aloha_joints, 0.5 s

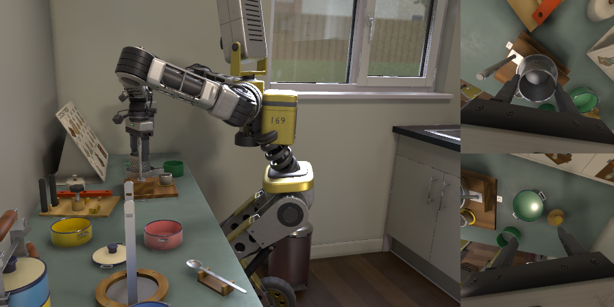R joints 102 36 -97 96 -80 89 10, 460 -140 162, 0 0 -100, 77 -64 0, 80. L joints 116 28 -118 111 -73 70 122, 393 94 125, 0 0 -100, 74 -67 0, 69. Torso joints 240. Base. Camera -85 1312 465, 13 -96 -25, -99 -14 3
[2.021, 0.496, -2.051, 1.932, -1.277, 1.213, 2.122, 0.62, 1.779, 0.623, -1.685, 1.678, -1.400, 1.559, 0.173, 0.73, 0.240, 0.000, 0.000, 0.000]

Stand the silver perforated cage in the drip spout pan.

[2.011, 0.490, -2.055, 1.924, -1.279, 1.212, 2.119, 0.81, 1.780, 0.623, -1.685, 1.678, -1.400, 1.560, 0.173, 0.92, 0.240, 0.000, 0.000, 0.000]
